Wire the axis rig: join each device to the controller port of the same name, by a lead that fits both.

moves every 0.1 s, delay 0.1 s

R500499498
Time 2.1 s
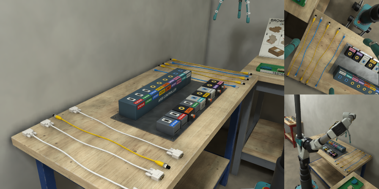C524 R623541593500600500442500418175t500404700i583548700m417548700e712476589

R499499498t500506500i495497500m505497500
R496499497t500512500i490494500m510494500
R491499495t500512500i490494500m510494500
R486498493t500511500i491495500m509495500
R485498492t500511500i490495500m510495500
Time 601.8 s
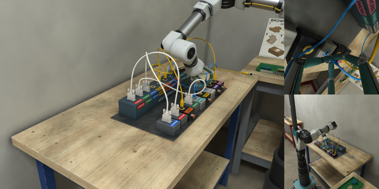C524 R578609535547569555534428561007t500494700i510505702m489506701e595510548

R500503498502499499500
hold
hold
hold
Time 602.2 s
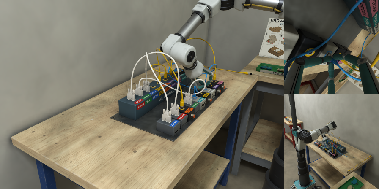C524 R578611535547567557533427560007t500494700i510505702m489506701e594511546

R500500498
hold
R500500498
R500502498502501499500
R501503498502502499500
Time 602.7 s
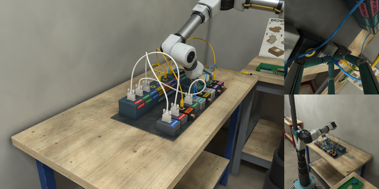C524 R578611534547567557533427560007t500494700i510505702m489506701e594511546

R501505498
R500505498502502499500
hold
hold
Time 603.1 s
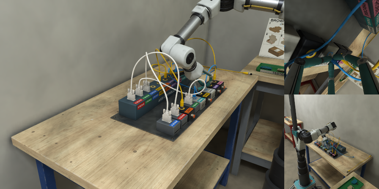C524 R578612534549567557533426558007t500494700i510505702m489506701e594512546

hold
hold
hold
R501502498
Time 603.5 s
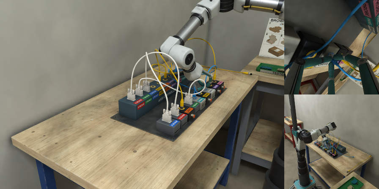C524 R578612534549566556534426558007t500494700i510505702m489506701e593513546

R501503498
R501504499500499501500
R501504499497499502500
R502503501492500506500
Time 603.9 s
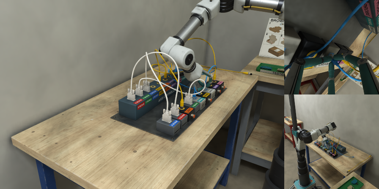C524 R578613534549566556534426558007t500494700i510506702m489506701e593513546

R502500502487501510500
R503498503484502513500
R503496503482502514500
R504496504480502515500e544485546
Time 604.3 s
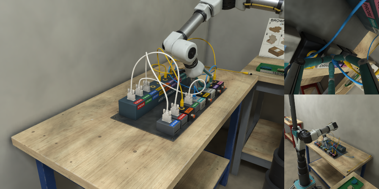C524 R578614534543576548540436565008t500494700i510508702m488507701e599510554

R504495504479502515500e549491548
R504496504479503516500e554493548
R504496504479503515500e557500547
R504497505479503515500
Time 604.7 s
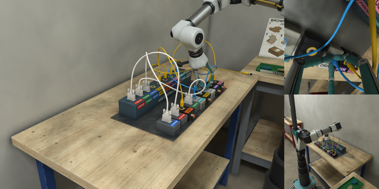C524 R578613534531590529550458576008t500494700i510508702m488506701e613506568

R504497505479502515500
R504497505479502515500
R504498504481502513500
R503500502486502510500
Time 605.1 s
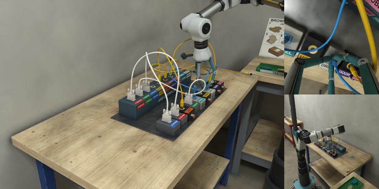C524 R578613535517598508557484581008t500494700i510507701m488506701e631508581

R502502501491501506500
R501503499
hold
hold
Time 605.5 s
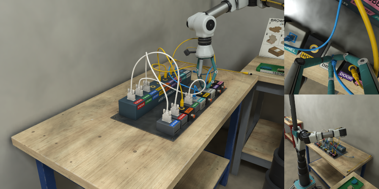C524 R579613535508600495559499581007t500494700i510506701m489505701e641511586

hold
Rt500497500i498498498m504500498
Rt500491500i503501498m499503498
Rt500488500i507503498m495505498
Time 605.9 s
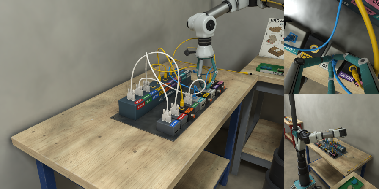C524 R579613535508600495559500581009t500492700i511506701m489505701e642512586

Ri507504498m494506498
Ri504503500m496503500
Rm499500501
Ri499500501
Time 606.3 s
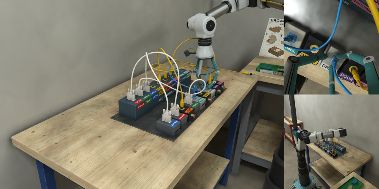C524 R579614535508600495559500581026t500481700i518510699m483510699e642512586

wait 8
R500496499500500501500
R501493499501500502500
R501489499502499503500
R502486498503499504500
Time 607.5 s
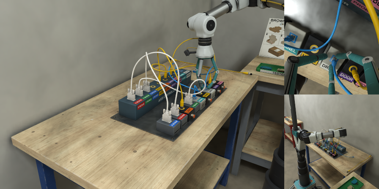C524 R578613535507600495559500581025t500481700i516510700m483510700e643512586

R503484498503499504500
R503483498503499504500
R502485499503499504500
R502487498
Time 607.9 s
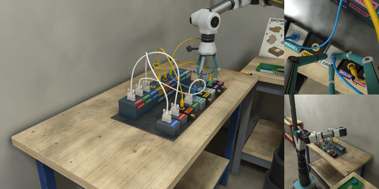C524 R579609535503600498558500582025t500481700i516510700m483510700e645509587

R501491498502500502500
hold
hold
hold
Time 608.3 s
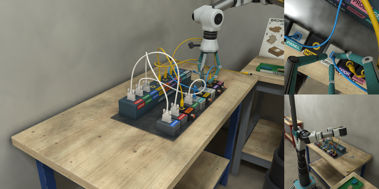C524 R579606535500600500558500582025t500481700i516510700m483510700e646507587

hold
Rt500506500i495497500m505497500
hold
Rt500506500i495497500m505497500
Rt500505500i495497500m505497500
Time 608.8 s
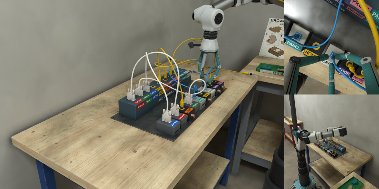C524 R579606535500600500558500582016t500486700i513507700m487508700e646507587

Rt500509497i489494496m511494496
Rt500502500i498499500m502499500
hold
hold
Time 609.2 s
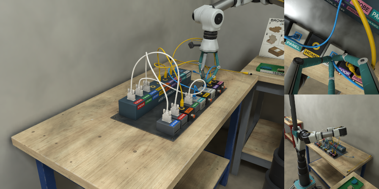C524 R579606535500600500558500582003t500494698i508504699m492504699e646507587

Rt500499500
hold
hold
hold
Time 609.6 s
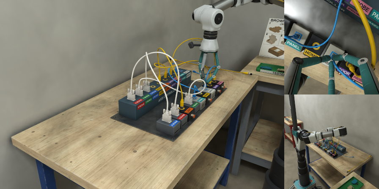C524 R579606535500600500558500582006t500491699i508505700m492505700e646507587

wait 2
R501500498
R501501498
R501503499
R500505499
R500507499
R500509499i500501500
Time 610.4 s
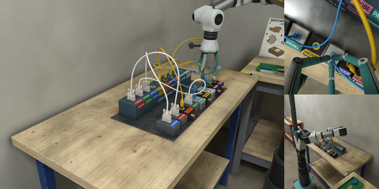C524 R579606535500600500558500582006t500491699i508504699m491505700e646507587

R500513499m501500500e498504500
R500515499
R500517499
R501516499
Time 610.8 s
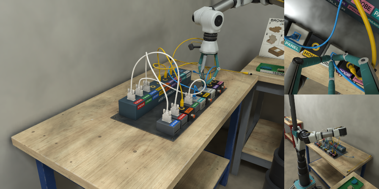C524 R579608535500600500558500582005t500491699i508504698m492505698e645507587

R501516499i500501502m500500502
hold
Ri500502503m499500503
Ri500502504m499500504
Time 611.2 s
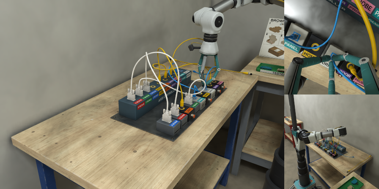C524 R579608535499600501558500582005t500491699i508504697m493505697e645507586

hold
hold
Ri501502504m499500504
R501514499t500493500i508506504m492504504
R501510499t500487500i514510504m485507504
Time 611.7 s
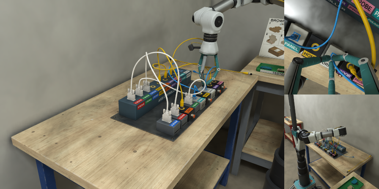C524 R579608535499600501558500582005t500491699i508504698m492505698e645507586

R500507499i517511504m482509504
R501504499i520512505m480509505
R501500499i507502500m480509506
Ri497497497m492504501
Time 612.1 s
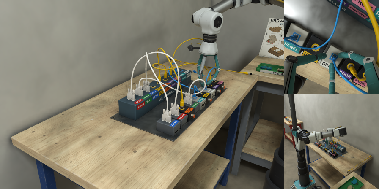C524 R579609535500600501558499582035t500478699i523515702m482511700e644508586

Rm505498498
R501495498i496497499m508496497
R500493499m506497498
R500488499i499499500
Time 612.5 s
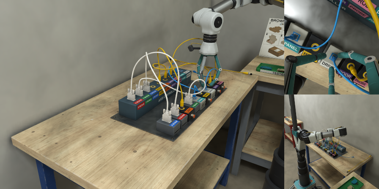C524 R579609535500600500558500582035t500478699i520512700m478513700e645508587

R501484499
R501483499
R501486499
hold
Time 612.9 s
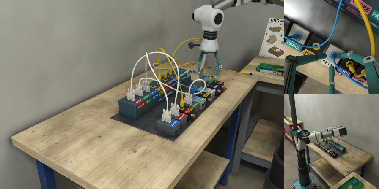C524 R579605535500600500558500582032t500478699i519511700m480511699e646506587

hold
hold
hold
R500502492502500498500
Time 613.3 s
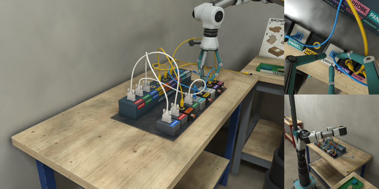C524 R579603535500600500558500582032t500478699i519511700m480511699e647505587

R500505484505500496500
R499510476508500494500
R499514472510499494500
R499519476509500495500
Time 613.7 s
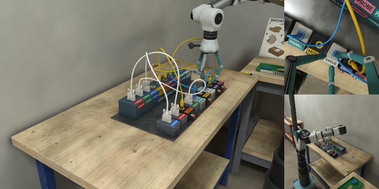C524 R579605531504600505557494582032t500478699i519511700m480511699e641504584

R499521483507500496500e467505484
R496519492504500497500e478505489
R491515498
R486509502
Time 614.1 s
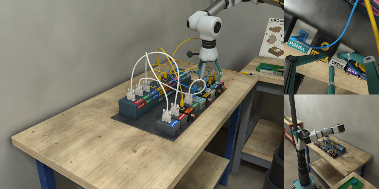C524 R579611527509599512557485581032t500478699i519511700m480511699e629505579

R482504505
R480501507
R479500507
R479499507
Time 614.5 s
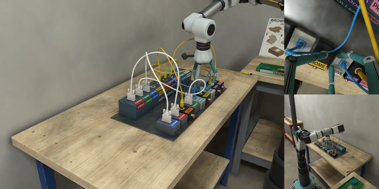C524 R573613529509599513556485581032t500478699i519511700m480511699e625506577

R479499507t500499500
R480499507
R483499507
R489494505499500501500
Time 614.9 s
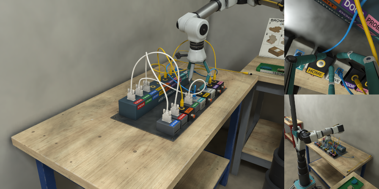C524 R568613531509599512556485581032t500478699i519511700m480511699e623508576

R495487504497500503500
R500478503495500504500
R504472502493500505500
R505471501493500505500
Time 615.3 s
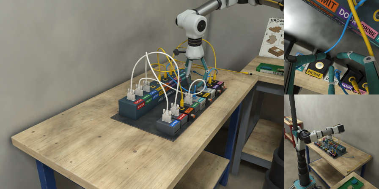C524 R565609533506599509557489582032t500477699i519511700m480511699e625507577

R504475500494500504500
R503483500
hold
hold
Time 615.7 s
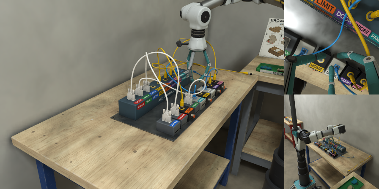C524 R566603533502600503557496582032t500477699i519511700m480511699e633505581

hold
hold
R503495496t500497500i503502500m498501500
R506490494t500492500i508505500m493504500
R511483491t500487500i512507500m488507500e508488501
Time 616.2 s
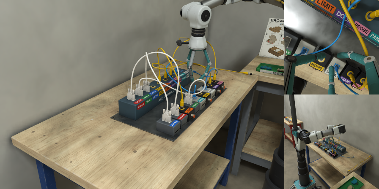C524 R566602533502600503557496582036t500475699i521512700m479512699e633505581

R514478489t500485500i513508500m487508500
R514471489500502501500
R513465490499504501500
R511458492498506501500t500499500
